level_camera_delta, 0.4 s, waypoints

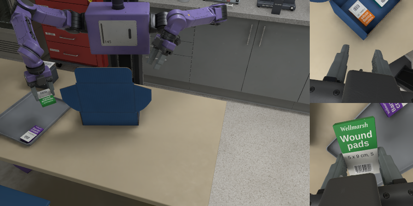R -471 740 931, 0 100 -1, -84 -1 -55, 57. L -4 661 1052, -46 83 -31, -56 0 83, 44. Base. Camera 1716, 0 64 76, 100 0 0

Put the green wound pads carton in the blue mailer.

R668490524501533500498 L500500500500500500500 B500500500
